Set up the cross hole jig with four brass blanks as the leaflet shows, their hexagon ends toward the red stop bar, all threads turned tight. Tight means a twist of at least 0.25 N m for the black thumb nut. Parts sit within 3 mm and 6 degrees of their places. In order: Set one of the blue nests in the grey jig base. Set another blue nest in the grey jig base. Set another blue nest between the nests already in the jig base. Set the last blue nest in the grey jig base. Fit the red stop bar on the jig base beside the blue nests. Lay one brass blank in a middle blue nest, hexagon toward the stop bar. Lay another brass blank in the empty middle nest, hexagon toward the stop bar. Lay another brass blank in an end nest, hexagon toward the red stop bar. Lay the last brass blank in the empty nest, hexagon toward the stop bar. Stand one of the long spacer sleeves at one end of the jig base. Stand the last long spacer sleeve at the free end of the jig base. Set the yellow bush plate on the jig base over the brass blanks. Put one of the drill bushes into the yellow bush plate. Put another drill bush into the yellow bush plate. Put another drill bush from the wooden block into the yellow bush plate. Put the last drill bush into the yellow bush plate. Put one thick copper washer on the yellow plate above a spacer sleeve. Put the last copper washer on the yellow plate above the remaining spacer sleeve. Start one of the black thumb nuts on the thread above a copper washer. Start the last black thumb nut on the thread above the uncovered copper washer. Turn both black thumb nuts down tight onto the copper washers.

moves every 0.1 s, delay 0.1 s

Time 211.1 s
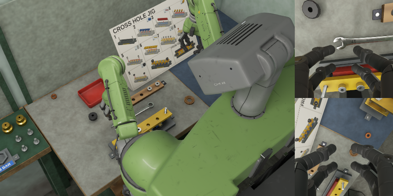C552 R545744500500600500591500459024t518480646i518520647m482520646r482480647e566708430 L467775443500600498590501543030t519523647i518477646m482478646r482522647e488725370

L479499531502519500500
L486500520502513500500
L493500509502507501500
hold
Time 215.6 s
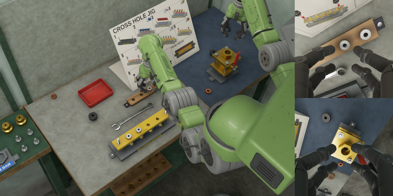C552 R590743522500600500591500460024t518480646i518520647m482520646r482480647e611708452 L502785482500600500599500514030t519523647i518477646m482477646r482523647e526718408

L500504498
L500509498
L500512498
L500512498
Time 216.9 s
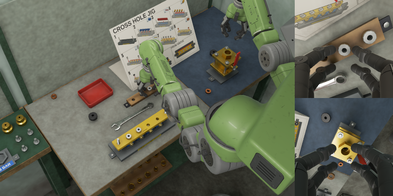C552 R590743522500600500591500460024t518480646i518520647m482520646r482480647e611708452 L502792481500600500599500514024t519519647i518480647m482479646r482520647e526720408

Lt500499500i500500499m500505500r500495500
Lt500496498i500506498m500503499r500495498
Lt500492496i500513495m500509496r500490496
Lt500488495i500519493m500514494r500486494
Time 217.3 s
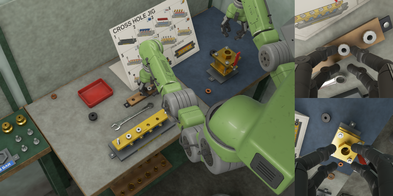C552 R590743522500600500591500460024t518480646i518520647m482520646r482480647e611708452 L502792481500600500599500514019t519517647i518482647m482486646r482513646e526720408

L500498498t500488495
L500494498i500518493
L500489498t500487495
L500484498
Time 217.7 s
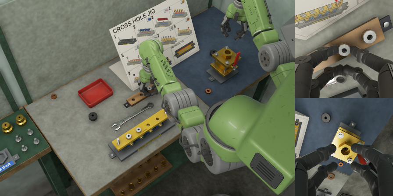C552 R590743522500600500591500460024t518480646i518520647m482520646r482480647e611708452 L502791481500600500599500514016t519516646i518484646m482494643r482506643e526720408

L500482495500498499500
L501483481500489499500
L502485463500479500500
L502485447500471500500
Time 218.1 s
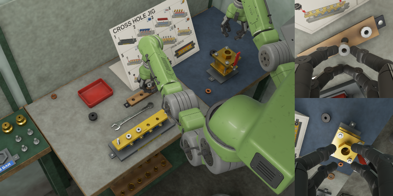C552 R590744523500600500591500460024t518480646i518520647m482520646r482480647e611708452 L503784476500600500597499525016t519516646i518484646m482494643r482506643e528723400

L503481438500466500500
L503480435499464500500
L503482436498464499500
L503488441498465499500
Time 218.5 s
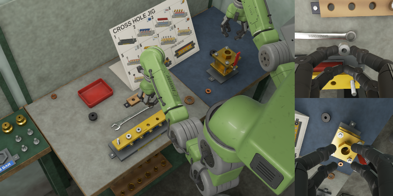C552 R590743522500600500591500460024t518480646i518520647m482520646r482480647e611708452 L503777454500600502578499563016t519516646i518484646m482494643r482506643e532729382

L503494447498469499500
L502501459498477499500
L501505473499484500500
L501505486499492500500
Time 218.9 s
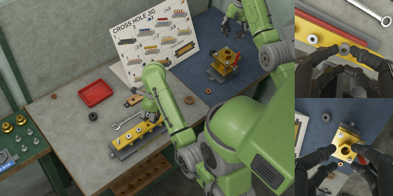C552 R590743522500600500591500459024t518480646i518520647m482520646r482480647e611708453 L504774431500600501541499591016t519516646i518484646m482494643r482506643e538733363

hold
hold
L500499499499500500500
hold
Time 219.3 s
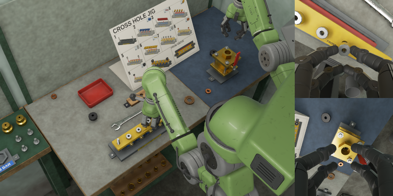C552 R590743522500600500591500460024t518480646i518520647m482520646r482480647e611708453 L504775429500600501537499593016t519516646i518484646m482494643r482506643e538733363

hold
L500500499
L500501499
L500504499
L500507499
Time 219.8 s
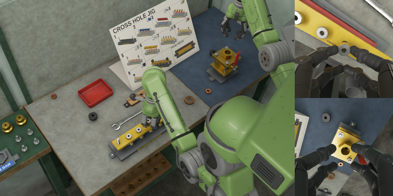C552 R590743522500600500591500460024t518480646i518520647m482520646r482480647e611708453 L504775429500600500537500593016t519516646i518484646m482494643r482506643e538734363

L500508499
L500507499
L500507498
L500506498
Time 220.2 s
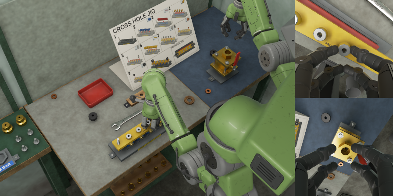C552 R590743522500600500591500460024t518480646i518520647m482520646r482480647e611708453 L504779429500600500537500593016t519516646i518484646m482494643r482506643e538735362

L500504499
L500501499
hold
hold
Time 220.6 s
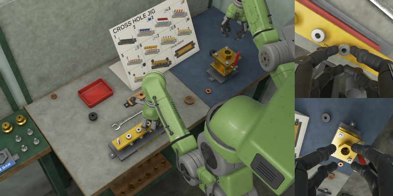C552 R590743522500600500591500460024t518480646i518520647m482520646r482480647e611708453 L504780429500600500537500593016t519516646i518484646m482494643r482506643e538736362

hold
Lt500491497i500514495m500505498r500495498
L500499499t500497499i500505498m500502499r500498499
Lt500501500i500499500m500499500r500501500
Lt500501500i500499500m500499500r500501500
Lt500502500i500498500m500498500r500502500
L501498498t500502500i500498500m500498500r500502500
L500489498t500505500i500494500m500492501r500508501
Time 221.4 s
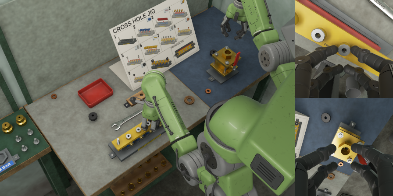C552 R590743522500600500591500460024t518480646i518520647m482520646r482480647e611708453 L504780429500600500537500593021t519519647i518482647m482492643r482508644e538736362

L500480501i500496500m500489502r500512502
L503481515t500502500m500489502r500511502
L506486532m500492502r500508502
L508494548
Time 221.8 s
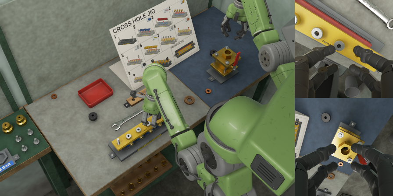C552 R590743522500600500591501459024t518480646i518520647m482520646r482480647e611708453 L506773436500600500537500593029t519523647i518477647m482480646r482520646e536732369

L509501557r500503501
L510508560
L510514560m500499500
L510516558
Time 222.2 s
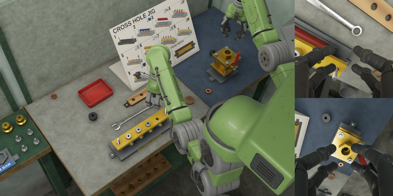C552 R590744522500600500591500460024t518480646i518520647m482520646r482480647e611708453 L509775458500600499537501593029t519523647i518477647m482478646r482522647e533730384

L510516557
L509515553
L508514547
L506511535
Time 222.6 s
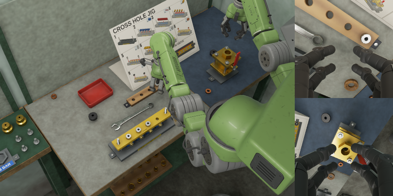C552 R590743522500600500591500460024t518480646i518520647m482520646r482480647e611708452 L514783485500600498537502593029t519523647i518477647m482477646r482523647e531720410

L504507522
L502504510
hold
hold
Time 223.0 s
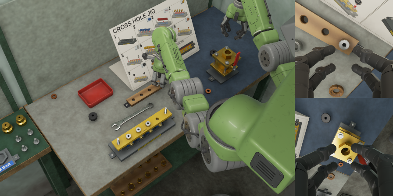C552 R590744522500600500591500460024t518480646i518520647m482520646r482480647e611708452 L515786491500600499537501593029t519523647i518477647m482477646r482523647e531715416

hold
hold
hold
L500504498
L500509498
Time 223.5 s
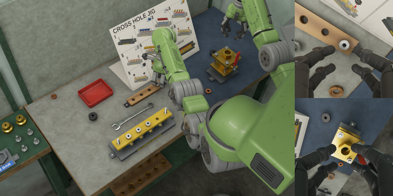C552 R590743522500600500591500460024t518480646i518520647m482520646r482480647e611708452 L515786491500600500537500593029t519523647i518477647m482477646r482523647e531716415

L500512498
L500511498
L499508498
L500505498
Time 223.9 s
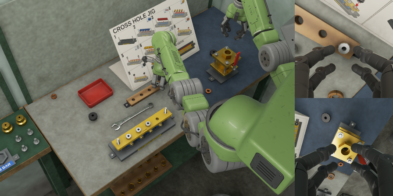C552 R590743522500600500591500460024t518480646i518520647m482520646r482480647e611708452 L515791491500600500537500593029t519523647i518477647m482477646r482523647e531716416

L500502498
hold
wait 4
L500499497
hold
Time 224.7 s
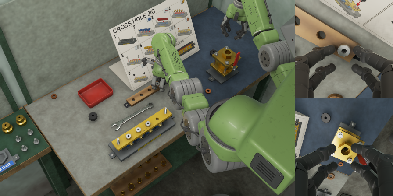C552 R590743522500600500591500460024t518480646i518520647m482520646r482480647e611708452 L515792491500600500537500593029t519523647i518477647m482477646r482523647e531716416

hold
hold
Lt500494500i500506500m500505500r500494500
Li500510500m500510500r500490500
Lt500494500i500505500r500495500
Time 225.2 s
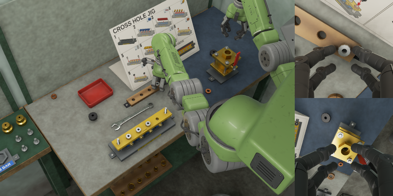C552 R590743522500600500591500460024t518480646i518520647m482520646r482480647e611708452 L515792491500600500537500593024t519520647i518480647m482480646r482520647e531716416

L500499497t500494500m500505500r500494500
Lt500497499i500504499r500497499
Lt500493497i500512496m500506497r500491496
Lt500490495i500519493m500512494r500486494
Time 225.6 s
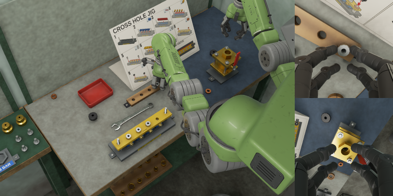C552 R590743522500600500591500460024t518480646i518520647m482520646r482480647e611708452 L515792491500600500537500593019t519517647i518482647m482486646r482513646e531716416

Lt500488495i500519492m500513494r500487494
L500495498t500487495i500519492r500491496
L500488498m500508497
L500481498
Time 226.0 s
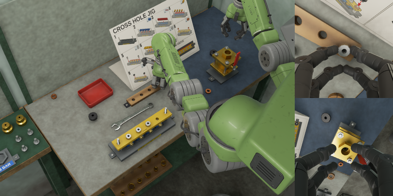C552 R590743522500600500591500460024t518480646i518520647m482520646r482480647e611708452 L515791491500600500537500593016t519516647i518484647m482493643r482505643e531716416

L500475498
L500474490
L500478475
L499481459
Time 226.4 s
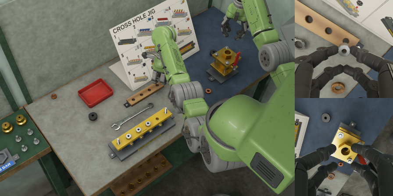C552 R590744522500600500591500460024t518480646i518520647m482520646r482480647e611708452 L515781489500600500537500593016t519516647i518484647m482494643r482505643e532717414

L499478448
L500476443
L500476442499500500500
L499479442
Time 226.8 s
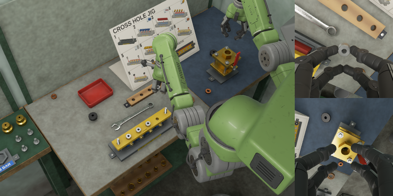C552 R590743522500600500591500460024t518480646i518520647m482520646r482480647e611708452 L514772467500600502537498593016t519516647i518484647m482494643r482505643e534727396

L499483441
L499495446
L499512454e509504461
L499523466e507509471
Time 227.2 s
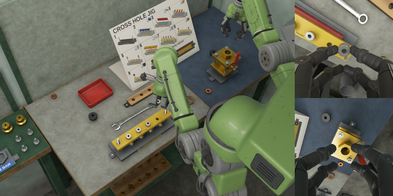C552 R590743522500600500591500459024t518480646i518520647m482520646r482480647e611708453 L514767444500600502537498593016t519516647i518484647m482494643r482505643e537729376

L500522479e505510482
L500515489
L500506496
hold
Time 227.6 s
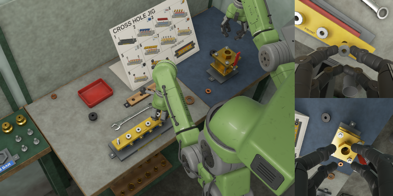C552 R590743522500600500591500459024t518480646i518520647m482520646r482480647e611708453 L513775436500600501537499593016t519516647i518484647m482494643r482505643e539732366

hold
hold
hold
hold
L500500499
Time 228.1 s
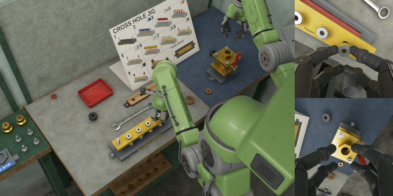C552 R590743522500600500591500460024t518480646i518520647m482520646r482480647e611708453 L514775436500600500537500593016t519516647i518484647m482494643r482505643e539732366

hold
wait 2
L500500499
L500502500
L500504500
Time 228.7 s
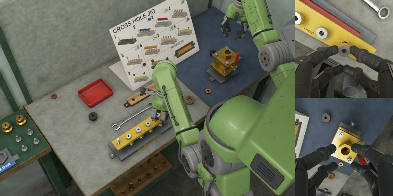C552 R590743522500600500591500460024t518480646i518520647m482520646r482480647e611708453 L514776437500600500537500593016t519516647i518484647m482494643r482505643e539733366

L500506499
L500507499
L500507499
L500506499
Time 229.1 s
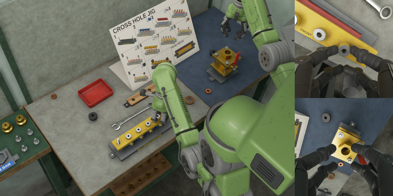C552 R590743522500600500591500460024t518480646i518520647m482520646r482480647e611708453 L514779437500600500537500593016t519516647i518484647m482494643r482505643e539734366

L500505499
hold
hold
Lt500491497i500514495m500506498r500494498
Lt500497499i500505499m500502499r500498499
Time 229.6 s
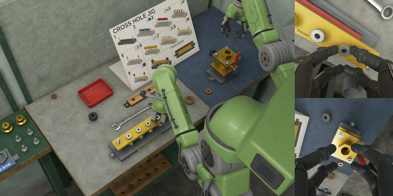C552 R590743522500600500591500460024t518480646i518520647m482520646r482480647e611708453 L514780437500600500537500593016t519516647i518484647m482494643r482506643e539735366

Lt500501500i500499500m500499500r500501500
Lt500501500i500499500m500499500
L500500498t500501500i500498500m500498500r500502500
L500498498t500502500i500497500m500498500r500502500
L500491499t500506500i500494500m500492501r500508501
L500483499m500489502r500512502
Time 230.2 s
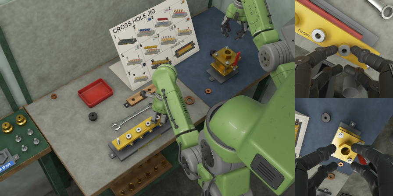C552 R590743522500600500591500460024t518480646i518520647m482520646r482480647e611708453 L514780437500600500537500593023t519519647i518481647m482491644r482508643e539735366

L500479499t500503499i500497500m500489502r500512502
L500481499r500508502
L500489498t500499500m500495501r500505501
hold
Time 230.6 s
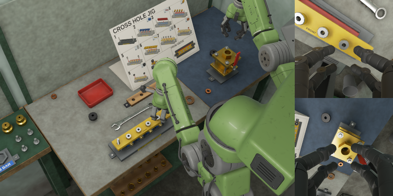C552 R590743522500600500591500460024t518480646i518520647m482520646r482480647e611708453 L514772437500600500537500593030t519523646i518477647m482479646r482521646e539730367

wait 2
Lt500501500r500501501
Lt500508502i500493502m500492503r500508503
Lt500524505i500476504m500476505r500524505
Lt500539502i500460502m500461502r500540502
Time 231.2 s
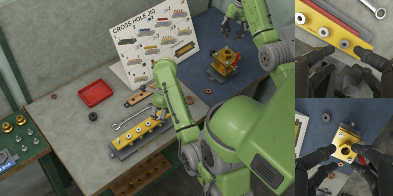C552 R590743522500600500591500460024t518480646i518520647m482520646r482480647e611708453 L513772437500600500537500593033t519525647i518476647m482476647r482525647e539730367

Lt500538498i500458497m500458497r500542497
Lt500527495i500471495
hold
hold
